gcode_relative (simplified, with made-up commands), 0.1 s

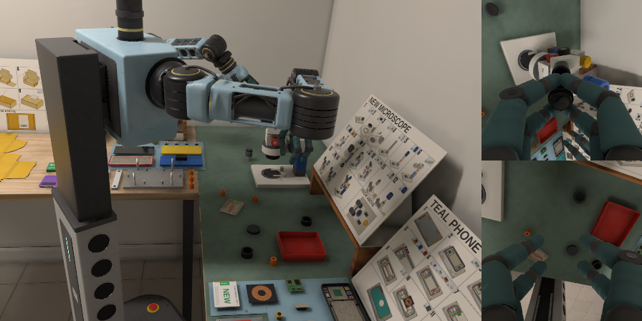R 433 -238 1022, -1 0 -100, -25 -97 0, 38, tips 19 -27 131, 19 27 131, -19 27 131, -19 -27 131. L 506 43 1092, 53 -40 -75, 59 -46 66, 0, tips 19 5 130, 19 -7 131, -19 -9 130, -19 5 130. Base. Camera -352 -959 1530, 56 69 -46, 79 -60 7

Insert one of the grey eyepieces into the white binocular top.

T1 G91 G1 X0.0 Y0.0 Z0.0 A0.0 B0.0 C0.0 S37.6
T2 G91 G1 X1.9 Y0.5 Z-1.3 A0.0 B0.0 C0.0 S0.5
